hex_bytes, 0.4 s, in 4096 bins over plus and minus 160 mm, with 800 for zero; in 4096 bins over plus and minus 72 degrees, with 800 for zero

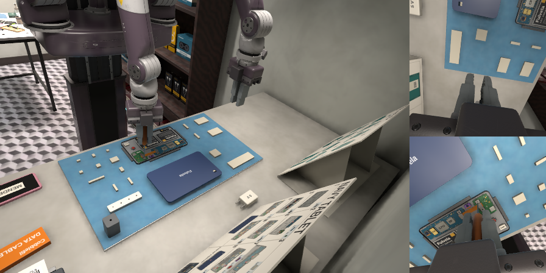R -115 480 588, 0 100 -1, -94 0 -33, 16. L 155 362 683, 0 100 0, -64 0 77, 14. Base. Camera 578, 9 60 79, 99 -14 0

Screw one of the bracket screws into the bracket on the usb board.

7FE7F280A80480524BE77800800800800800800D96800800800
